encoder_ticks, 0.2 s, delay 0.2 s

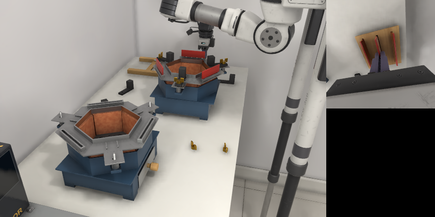R joints 11 99 106 98 83 73 -107, 514 -444 828, 0 0 -100, -1 -100 0, 3. Torso joints 628. Base. Camera 306 975 1369, 25 -83 -50, -96 -28 0
2178,3172,3256,3166,2997,2878,834,3,628,0,0,2048

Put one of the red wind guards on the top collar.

2081,3237,3193,3252,2941,2909,831,0,628,0,0,2048
